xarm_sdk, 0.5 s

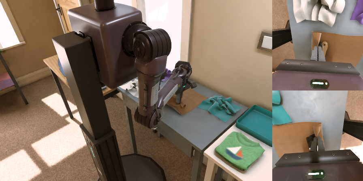R 363 -96 872, -10 0 -99, -99 1 10, 2. L 364 84 872, -10 -1 -99, 99 -1 -10, 2. Base. Camera -316 -679 1613, 45 67 -59, 78 -62 -10
right.set_servo_cartesian([362.6, -96.4, 871.7, 174.0, 0.1, -90.3])
right.set_gripper_position(19)
left.set_servo_cartesian([364.1, 83.9, 871.9, -174.0, 0.5, 89.7])
left.set_gripper_position(19)
base.move(0.0, 0.0, 0.0)

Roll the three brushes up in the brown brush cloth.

right.set_servo_cartesian([382.4, -96.2, 861.9, 169.6, 0.2, -90.3])
right.set_gripper_position(25)
left.set_servo_cartesian([382.3, 84.1, 861.8, -169.4, 0.3, 89.8])
left.set_gripper_position(26)
